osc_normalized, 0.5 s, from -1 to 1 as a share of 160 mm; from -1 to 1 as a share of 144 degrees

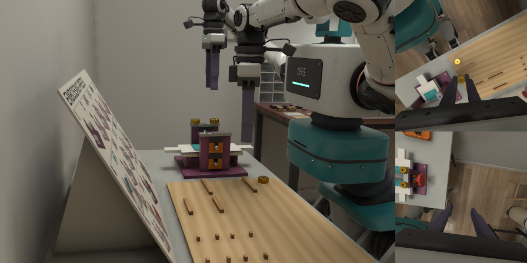R 313 -325 993, 0 0 -100, 1 -100 0, 60. L 326 118 921, -1 0 -100, 32 95 0, 24. Base. Camera 602 976 1122, -18 -96 -21, -98 18 2

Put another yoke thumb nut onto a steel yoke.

[0.000, 0.000, 0.000, 0.000, 0.000, 0.000, 0.06, 0.270, -0.305, 0.160, 0.002, 0.000, 0.346, 1.00, 0.000, 0.000, 0.000]
